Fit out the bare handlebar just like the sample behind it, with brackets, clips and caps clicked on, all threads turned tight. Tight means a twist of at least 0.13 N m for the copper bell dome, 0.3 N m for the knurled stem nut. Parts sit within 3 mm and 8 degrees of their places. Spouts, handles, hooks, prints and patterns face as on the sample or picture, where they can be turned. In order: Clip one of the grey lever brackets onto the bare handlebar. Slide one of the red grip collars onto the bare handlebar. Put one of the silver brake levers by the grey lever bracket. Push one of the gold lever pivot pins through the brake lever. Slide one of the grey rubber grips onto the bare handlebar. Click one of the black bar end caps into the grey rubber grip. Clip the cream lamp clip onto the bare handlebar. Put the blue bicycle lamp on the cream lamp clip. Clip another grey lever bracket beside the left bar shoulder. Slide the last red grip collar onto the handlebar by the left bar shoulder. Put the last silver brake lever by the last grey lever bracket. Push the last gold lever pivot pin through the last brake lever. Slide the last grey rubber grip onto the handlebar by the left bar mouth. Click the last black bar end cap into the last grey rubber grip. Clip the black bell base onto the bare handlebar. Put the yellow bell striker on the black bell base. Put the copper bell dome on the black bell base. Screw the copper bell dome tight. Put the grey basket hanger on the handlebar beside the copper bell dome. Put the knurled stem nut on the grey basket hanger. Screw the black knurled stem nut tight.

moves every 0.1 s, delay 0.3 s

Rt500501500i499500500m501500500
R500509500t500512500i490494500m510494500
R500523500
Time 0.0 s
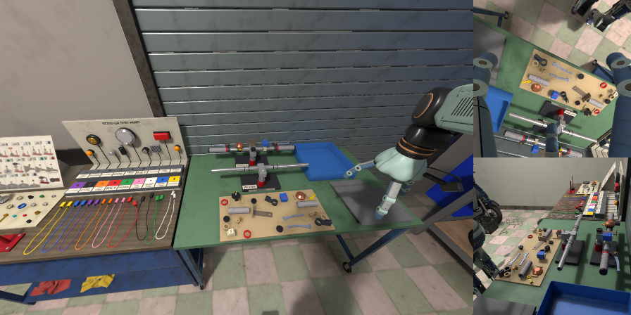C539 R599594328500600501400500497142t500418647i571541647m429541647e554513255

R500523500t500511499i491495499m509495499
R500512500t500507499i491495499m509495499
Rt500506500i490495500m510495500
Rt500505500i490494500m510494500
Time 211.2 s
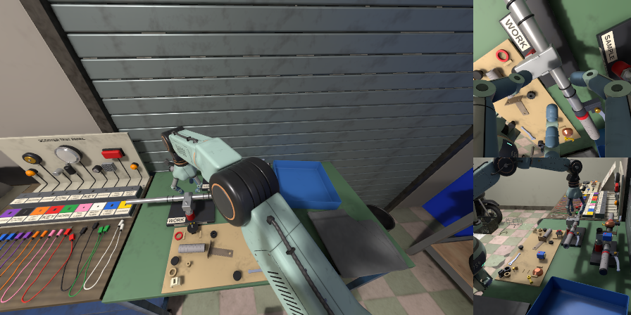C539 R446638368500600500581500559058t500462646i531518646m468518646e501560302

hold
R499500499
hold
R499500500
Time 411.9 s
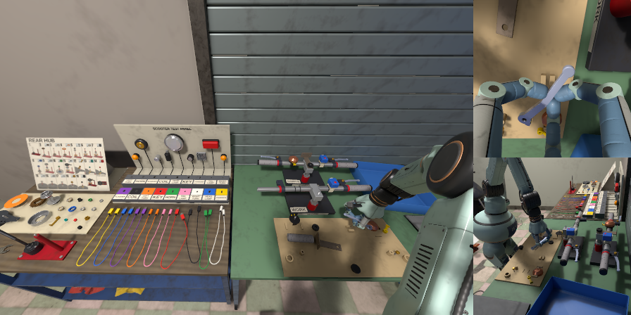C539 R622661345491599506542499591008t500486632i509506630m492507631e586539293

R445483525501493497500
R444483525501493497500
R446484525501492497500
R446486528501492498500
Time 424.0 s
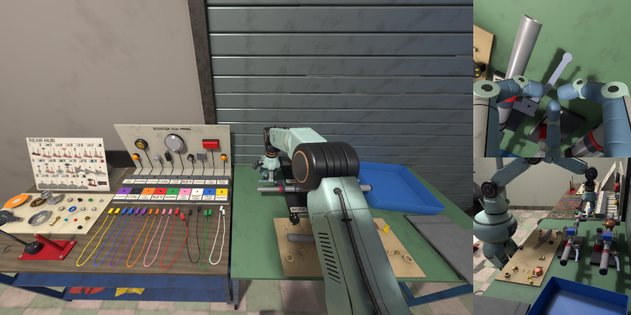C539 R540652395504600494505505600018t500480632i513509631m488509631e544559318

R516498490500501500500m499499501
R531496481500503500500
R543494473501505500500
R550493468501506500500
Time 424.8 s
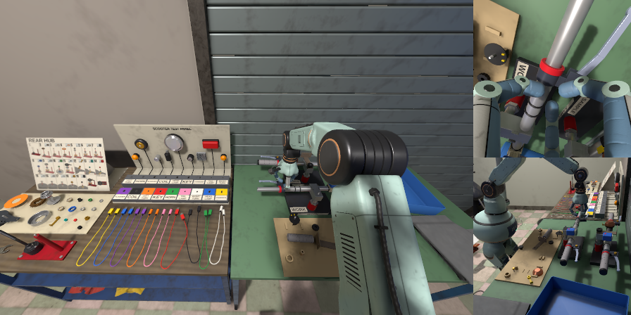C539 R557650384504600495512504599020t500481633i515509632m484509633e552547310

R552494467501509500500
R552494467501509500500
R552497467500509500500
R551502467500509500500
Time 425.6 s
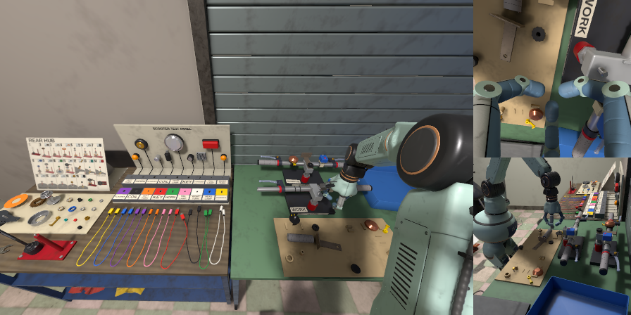C539 R605647353501600498538502593020t500481633i515509632m484509633e571533293

R550518469501509500500
R549518469501508500500
R549518469500507499500
R550518469500507499500
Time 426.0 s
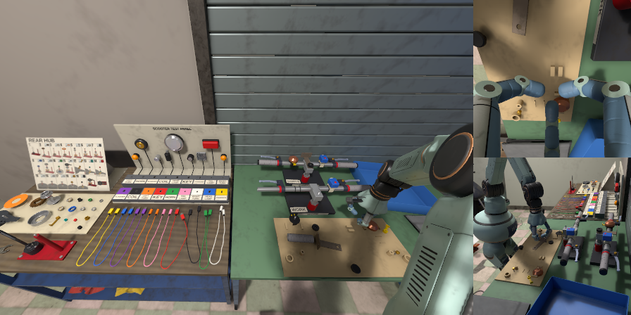C539 R627654339500600499551501586020t500481633i515509632m484509633e582535290

R549518469500506500500
R546518470501505500500
R535520477501504499500
R522519486500503499500
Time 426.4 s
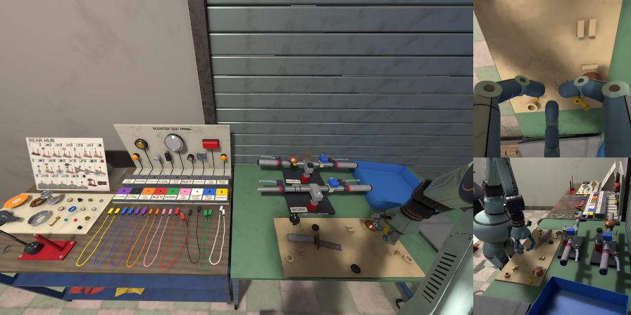C539 R649662326500600500560501580020t500481633i515509632m484509633e595540287

R511512493
R504504498
hold
hold
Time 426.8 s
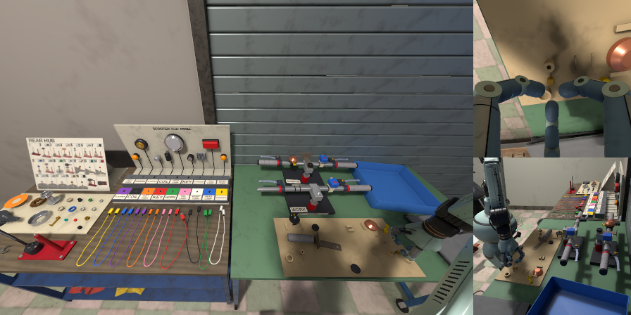C539 R662669317499600500564500577020t500481633i515509632m484509633e607548285

hold
hold
hold
R499500500
hold
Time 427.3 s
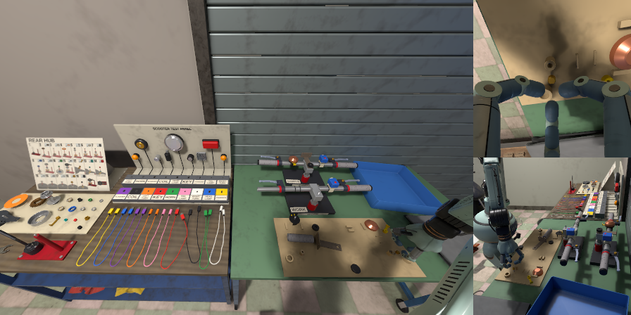C539 R663670317500600500564500577020t500481633i515509632m484509633e607548285

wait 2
R500509500500492500500
R499517500500485500500
R499520501500489500500
R500516500
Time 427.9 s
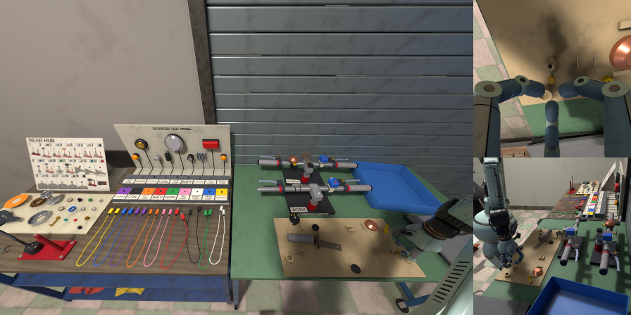C539 R663670317500600500564500577020t500481633i515509632m484509633e607548285

R500510500500499500500
hold
hold
hold
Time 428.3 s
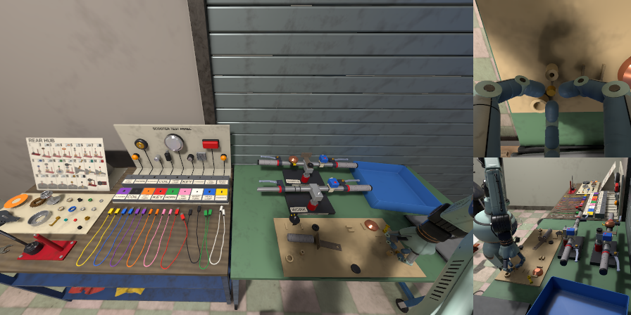C539 R662678317500600500552500585020t500481633i515509632m484509633e610553287

Rt500505500i496498500m505498500
hold
Rt500505500i496498500m505497500
Rt500504500i496498500m505497500
Rt500504500i496498500m505497500
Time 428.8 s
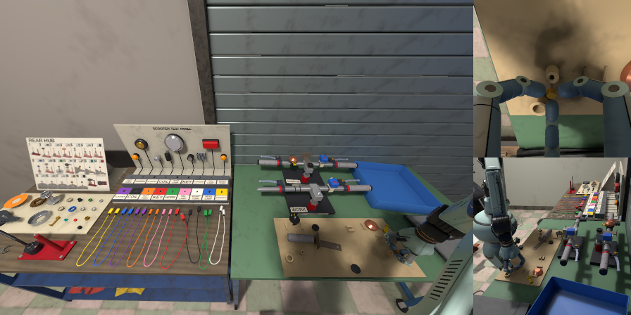C539 R662679317500600500552500586016t500484633i514508632m486508633e610553287

Rt500499500i500499500m501499499
Rt500504496i494496495m507496494
Rt500509492i488493489m513492488
Rt500513490i483491485m516490485
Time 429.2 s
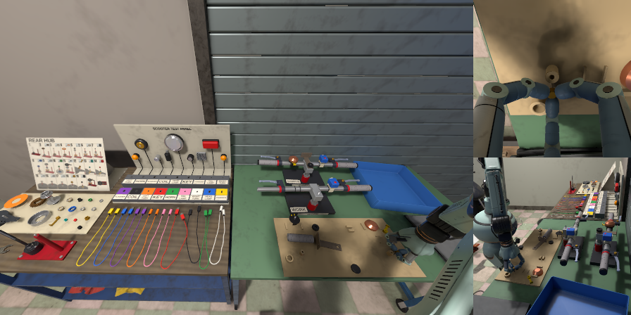C539 R663678317500600500552500586008t500488633i511507633m490506634e610553287

Rt500512492i484491487m515491487
R500499500
R500495500i485490487
R500490500t500511492i487491488m514493489
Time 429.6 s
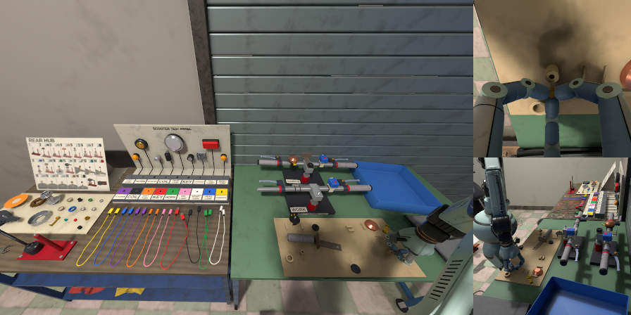C539 R663678317500600500552500586007t500488632i510507632m491505632e610553287

R500485500t500509493i490493491m511495492
R500486500m510494492
hold
hold
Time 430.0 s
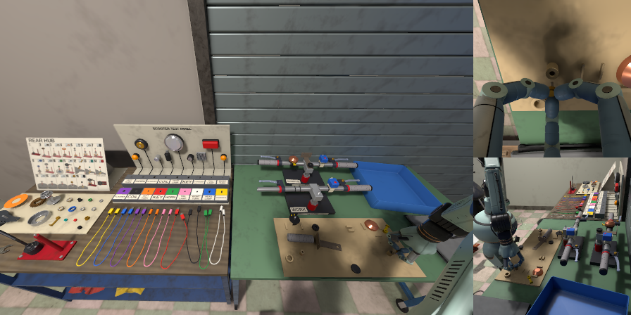C539 R662675317500600500552500586007t500487633i510506632m492505632e609552286

hold
hold
R495485503500499500500
R487471508500498500500
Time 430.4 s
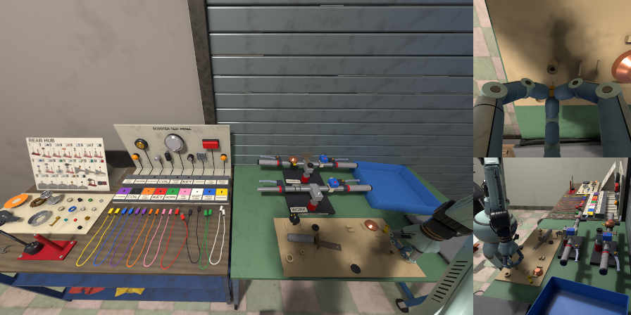C539 R662673317500600500552500586007t500487632i510506632m491505632e608550285

R471473516500495500500
R456482523499492500500
R450488528499489500500
R448489529499487501500
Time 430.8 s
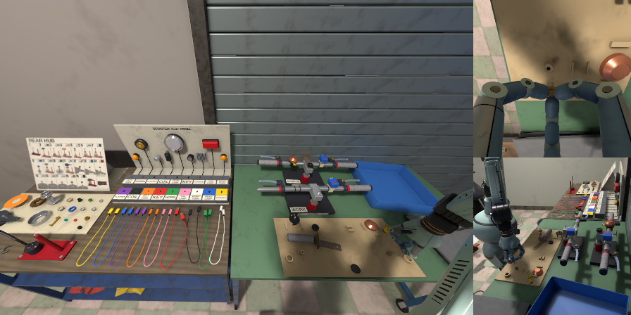C539 R658665319500600500550500587007t500487632i510506632m491505632e604545285

R449490527499487501500t500510492i489492491m510493492
R449490528500486501500t500509493i490493492m509494493
R450490528500485501500t500511492i488492490m511493491
R449490527499484501500t500510492i489493491m510493492
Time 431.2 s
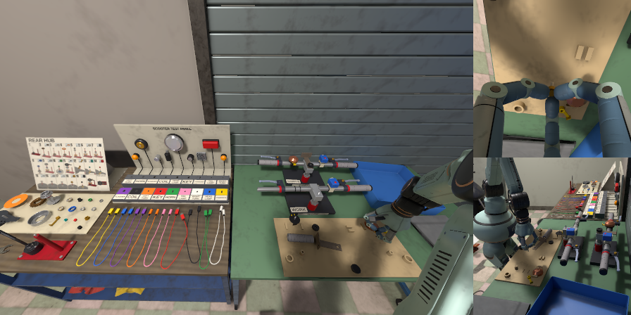C539 R637659331500600499534501594007t500487632i510506632m491505632e591538288

R448490528499484501500t500509493i490493492m509494493
R450490528499484501500t500510492i489492491m510493492
R451490528500484501500t500509493i490493492m509494493
R449490528500483501500
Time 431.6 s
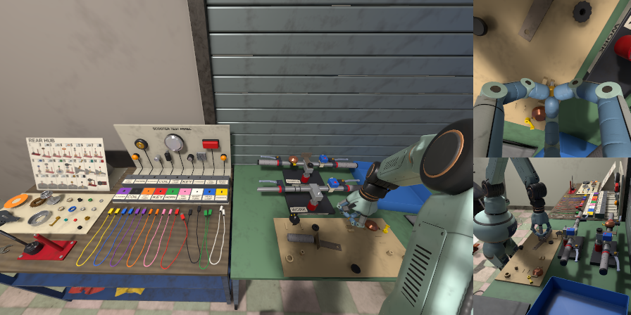C539 R614655343501600498512502599007t500488632i510506632m491505632e579534291

R449490528499483501500
R449490529499484501500
R449490530500485501500t500510492i488492490m512493491
R451491532500485501500t500509493i490493491m510494492
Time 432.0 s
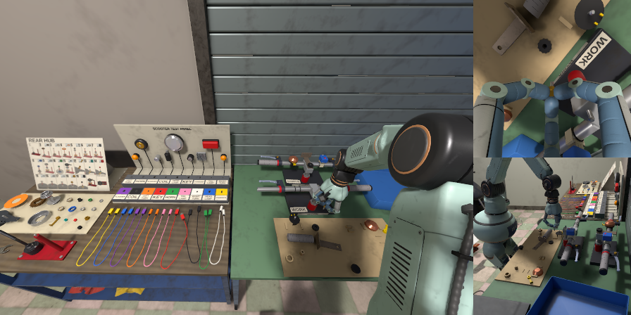C539 R595651354501600497490503599007t500488632i510505632m491505632e568533294

R457492537499487501500t500510493i489493491m511494492
R461492542499488501500t500511492i487492489m512493490
R463494545500489501500t500512490i486491487m514492488
R467497544500491501500t500513490i485490487
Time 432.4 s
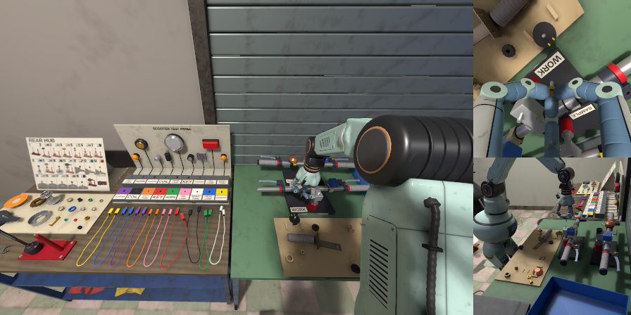C539 R573647367501600496467504594007t500488632i510505632m491505632e559536299

R476505534500493501500m515491488
R485512522
R494509511501499501500
R498503503t500509493i489493491m510494492
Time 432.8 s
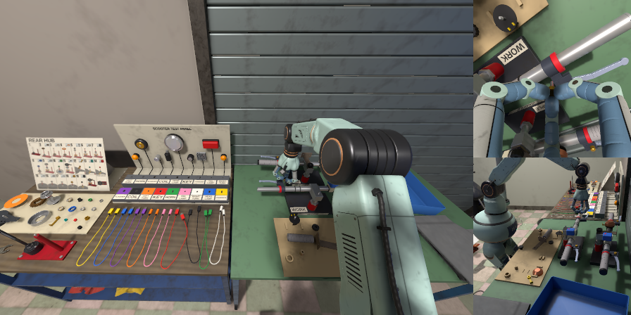C539 R555644388501600494451506587007t500488632i510505632m491505632e553546309

Ri490493491
hold
R501500500503500499500
R501503497516500496500
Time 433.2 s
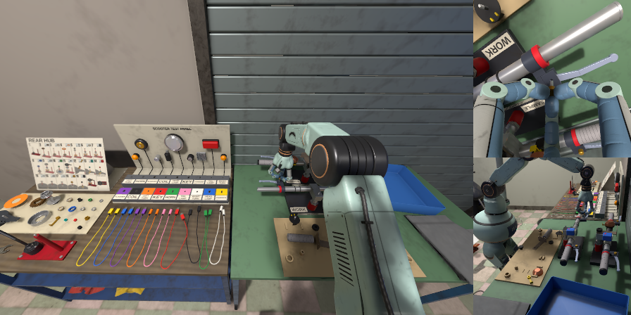C539 R552647392500600495449505586007t500488632i510505632m491505633e551553314

R500505493526500493500
R499503492520499495500t500510492i488492490m511493490
R499503496t500512491i486491488m513492488
R500503500t500511492i488492490m512493490
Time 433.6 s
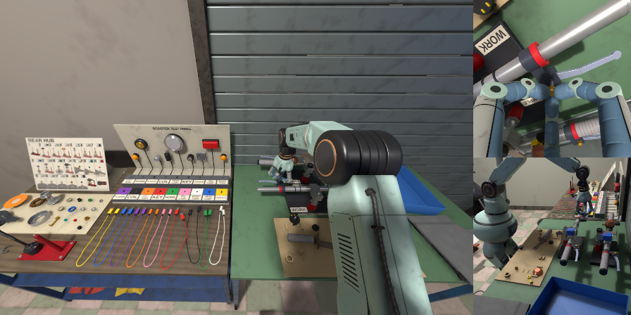C540 R553649391504599510449494586007t500488632i510505632m491505633e550548310

R499502499t500509493i489493491m511493491
R500502500495500502500t500510492i487492489m513492489
R501501503491500505500t500508494i489494491m511494491
R502503504492500504500
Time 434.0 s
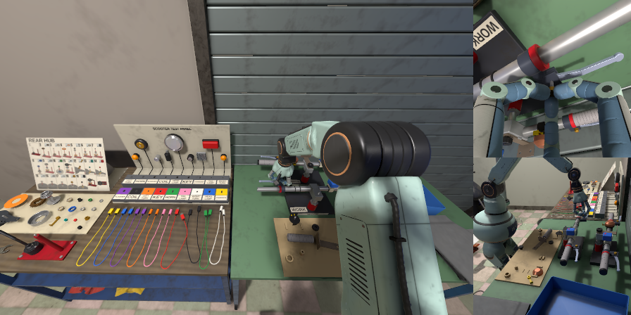C539 R552649390507597522448485584007t500488632i511505632m491505633e549540304

R501504502t500510493i487493489m512493490
R500503500t500511492i486492488m514492488
Rt500512491i484491486m515491486
hold
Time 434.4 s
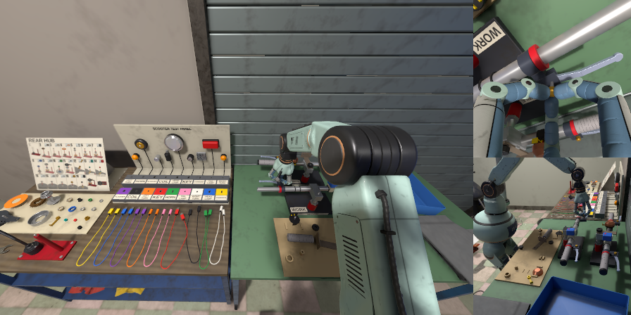C539 R553650391503599513449490585007t500488632i511505632m491505633e550544307

hold
R500504500
R500506500
R500508500
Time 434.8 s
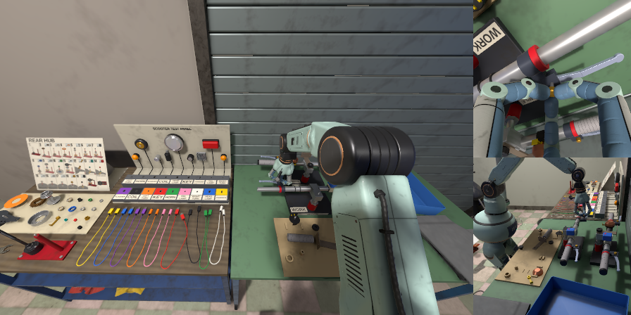C539 R553650391503599513449490585007t500488632i510505632m490505633e550544308

R500508500
R500507500
hold
R500503500m516492487
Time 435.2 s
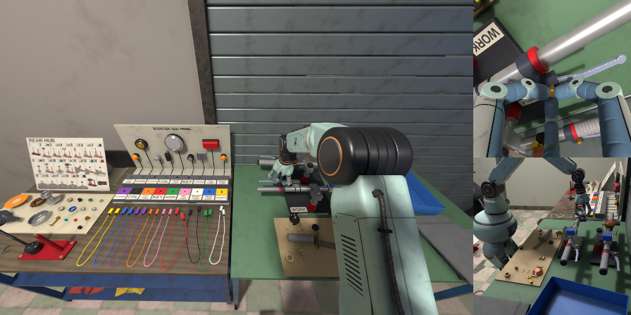C539 R553652391503599513449490585007t500488632i510506632m490505632e550545308

hold
R500502500
R500504500
R500506500
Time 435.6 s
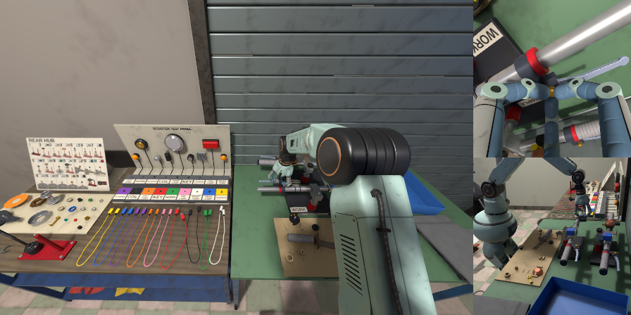C539 R553653391503599513449490585007t500488632i510506632m491505632e550545308

R500506500
R500505500
R500502500
R500500499
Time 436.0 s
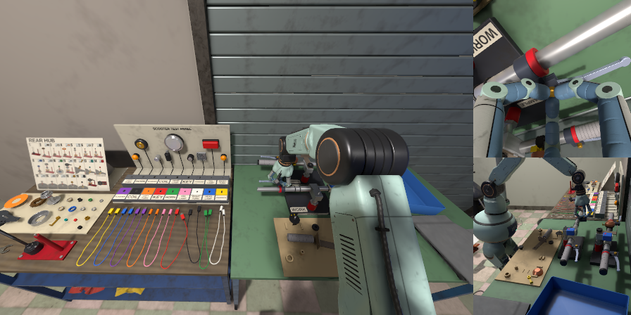C539 R553654391503599513449490585007t500488632i510506632m491506632e550546309

R500499499
hold
hold
Rt500506496i491495494m508495494
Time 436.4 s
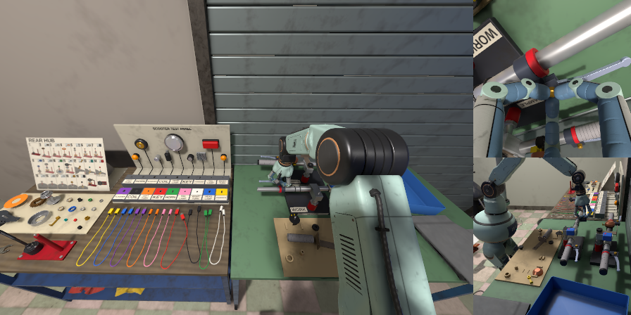C539 R553654391503599513449490585007t500488632i510506632m491506633e550546309

Rt500499500i499500500m501500500
Rt500498500i502501500m498501500
Rt500495500i504502500m496502500
R500500500t500494501i506503500m493504500
Rm494503500
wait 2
R500492500
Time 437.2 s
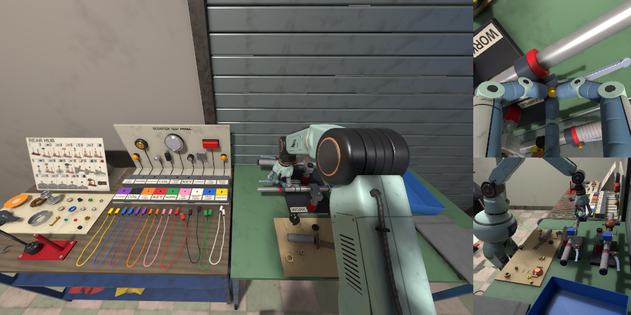C539 R553654391503599513449490585012t500485632i512507632m489507633e550546309

R500478500
R500476500
R500488500
hold
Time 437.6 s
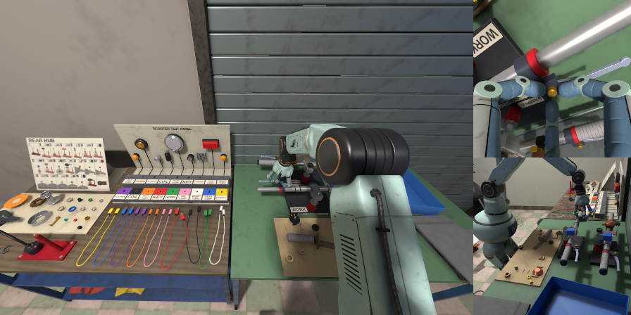C539 R553653391503599513449490585021t500482632i516509632m484509633e550545308

hold
hold
R500488500t500488502i510506501m490505500
R500479499500499500500t500487502i511507501m490506500
